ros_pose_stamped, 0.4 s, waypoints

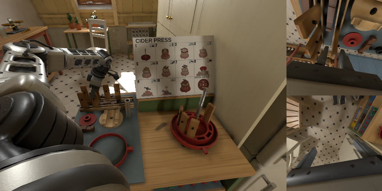R 369 -283 428, 0 0 -100, 0 100 0, 110. L 247 683 120, -34 24 -91, -57 -82 -1, 34. Base. Head 52 37. Camera 94 68 538, 50 63 -60, 78 -62 0
right_pose: {position: {x: 0.3688, y: -0.2829, z: 0.4285}, orientation: {x: 0.000, y: 1.000, z: 0.000, w: 0.000}}
right_gripper: {position: 0.1100}
left_pose: {position: {x: 0.2473, y: 0.6835, z: 0.1196}, orientation: {x: -0.932, y: 0.290, z: 0.205, w: 0.067}}
left_gripper: {position: 0.0342}
base: {forward: 0.0000, left: 0.0000, turn_left: 0.000}
head: {pan: 0.900, tilt: 0.640}

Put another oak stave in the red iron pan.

left_pose: {position: {x: 0.2478, y: 0.6829, z: 0.1203}, orientation: {x: -0.932, y: 0.291, z: 0.206, w: 0.067}}
left_gripper: {position: 0.0002}
base: {forward: -0.0002, left: -0.0001, turn_left: 0.000}
